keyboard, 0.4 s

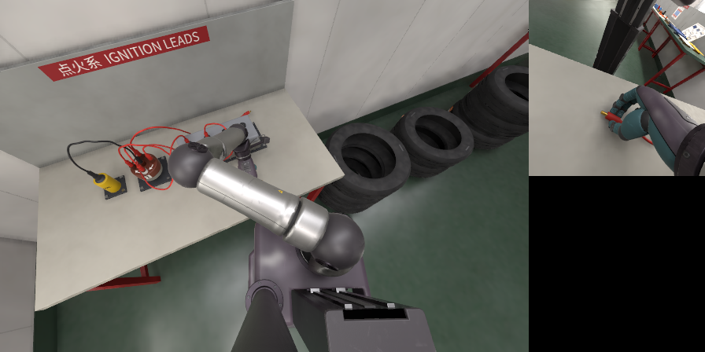R -37 822 367, 15 99 3, 15 0 -99, 11, tips 15 35 124, 24 61 125, 6 61 124, -10 40 62, -21 40 56. Base. Camera 837, 0 90 43, 100 0 0

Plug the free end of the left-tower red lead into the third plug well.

> r16 x11 ring 0 1 -3 little -1 0 -2
